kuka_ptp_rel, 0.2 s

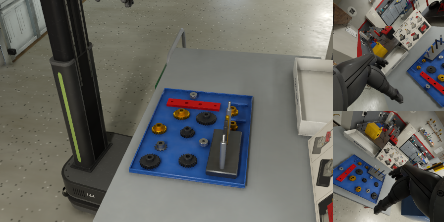R joints 38 125 -30 128 106 -49 22, 374 -401 456, 0 0 -100, 100 0 0, 81, tips 13 -10 103, 18 89 104, 3 90 105, -11 90 102, -24 88 86. L joints 135 0 -113 88 -80 68 -95, 500 -101 486, 0 0 -100, -100 0 0, 81, tips 13 10 103, 18 -89 104, 3 -90 105, -11 -90 102, -24 -88 86. Torso joints 886. Base. Camera 886 -1286 797, -32 75 -58, 93 36 -4

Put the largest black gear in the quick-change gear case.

R: PTP_REL {A1 -0.54, A2 -0.76, A3 -0.26, A4 -1.12, A5 -0.08, A6 0.01, A7 -0.76}
L: PTP_REL {A1 -0.68, A2 -1.07, A3 -0.09, A4 -1.75, A5 0.16, A6 0.19, A7 -0.74}
SET_base({forward 8.9, left -17.8, turn_left 1.59})
